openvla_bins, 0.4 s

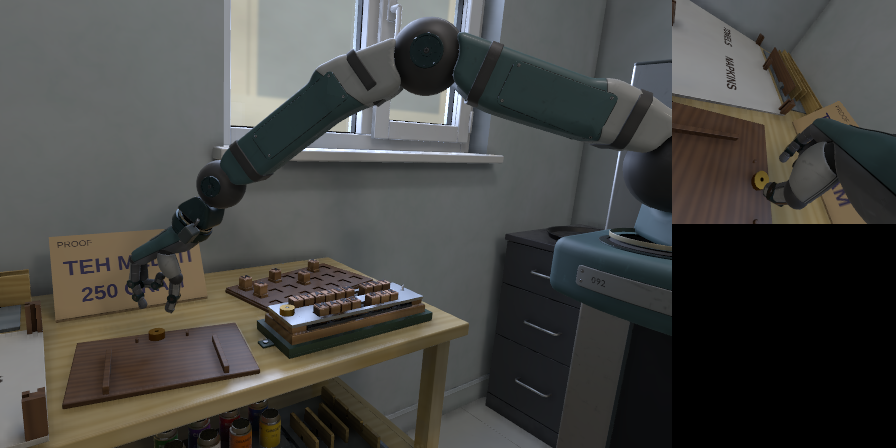R -303 133 740, -5 98 20, -97 -9 21, 21, tips 15 22 124, 15 72 125, 7 44 74. Base. Camera 365, 5 -98 -20

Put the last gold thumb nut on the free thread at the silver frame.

125 155 134 128 128 128 56 128 128 128 128 128 128 128 128 128 128 128 128
